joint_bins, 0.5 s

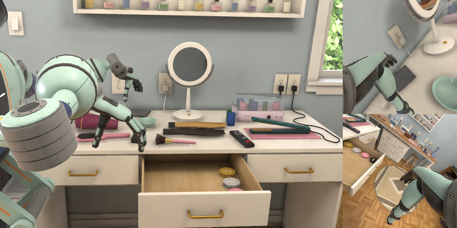R joints 98 38 -80 135 -113 101 -84, 433 -95 982, 1 1 -100, 100 -6 1, 96, tips 15 -12 123, 21 106 124, 4 106 125, -13 107 122. L joints 1 64 27 89 32 -82 44, 443 733 887, 9 6 -99, -48 -87 -10, 96, tips 15 25 115, 21 -119 116, 4 -120 117, -13 -120 113. Torso joints 303. Camera 501 -935 1336, 7 95 -31, 100 -7 2

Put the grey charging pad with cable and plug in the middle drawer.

128 128 128 128 128 129 130 255 128 128 128 128 128 128 128 128 128 128 128 128 198 135 65 57 121 133 139 255 128 128 128 128 128 128 128 128 128 128 128 128 128
